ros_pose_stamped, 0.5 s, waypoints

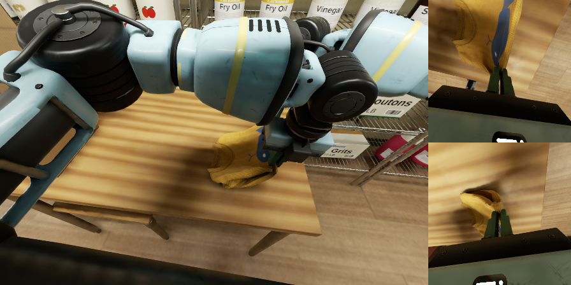R 577 -98 927, -8 9 -99, 0 -100 -9, 7. L 444 -102 923, 8 9 -99, 2 -100 -9, 5. Base. Head 8 50. Camera 208 11 1252, 64 9 -77, 14 -99 0
right_pose: {position: {x: 0.5773, y: -0.0984, z: 0.9270}, orientation: {x: -0.998, y: -0.003, z: 0.042, w: 0.043}}
right_gripper: {position: 0.0066}
left_pose: {position: {x: 0.4437, y: -0.1024, z: 0.9228}, orientation: {x: -0.998, y: -0.009, z: -0.042, w: 0.044}}
left_gripper: {position: 0.0052}
base: {forward: 0.0000, left: 0.0000, turn_left: 0.000}
head: {pan: 0.140, tilt: 0.875}

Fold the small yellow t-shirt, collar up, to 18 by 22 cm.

right_pose: {position: {x: 0.5773, y: -0.1245, z: 0.8927}, orientation: {x: -0.999, y: -0.006, z: 0.040, w: 0.023}}
right_gripper: {position: 0.0040}
left_pose: {position: {x: 0.4435, y: -0.1292, z: 0.8891}, orientation: {x: -0.999, y: -0.006, z: -0.046, w: 0.025}}
left_gripper: {position: 0.0043}
base: {forward: 0.0001, left: 0.0001, turn_left: 0.000}
